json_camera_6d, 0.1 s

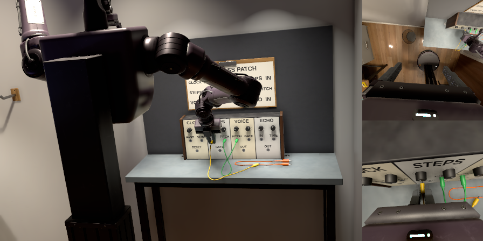R 140 90 1770, 23 68 70, 96 -3 -28, 10. L -307 -314 1619, 10 96 24, 96 -3 -28, 110. Base. Camera 640, -10 -96 -24
{"right": {"position": [0.140, 0.090, 1.770], "rotation": [0.170, -0.733, 0.658, 0.959, -0.032, -0.282], "gripper": 0.010}, "left": {"position": [-0.307, -0.314, 1.619], "rotation": [0.263, -0.262, 0.929, 0.959, -0.032, -0.281], "gripper": 0.110}, "base": [0.000, 0.000, 0.000]}

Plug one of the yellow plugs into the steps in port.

{"right": {"position": [0.143, 0.087, 1.778], "rotation": [0.168, -0.737, 0.655, 0.958, -0.034, -0.284], "gripper": 0.000}, "left": {"position": [-0.307, -0.315, 1.618], "rotation": [0.263, -0.261, 0.929, 0.959, -0.032, -0.281], "gripper": 0.110}, "base": [0.000, 0.000, 0.000]}
